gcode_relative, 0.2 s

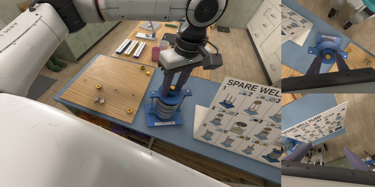R 361 -399 1201, 0 0 -100, -48 -88 0, 128. L 410 17 1034, 0 0 -100, -69 73 0, 45. Base. Head 23 54. Camera 138 28 1359, 54 23 -81, 39 -92 0

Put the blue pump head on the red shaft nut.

T2 G91 G1 X0.5 Y0.0 Z-4.7 A0.0 B0.0 C0.0 S36.1
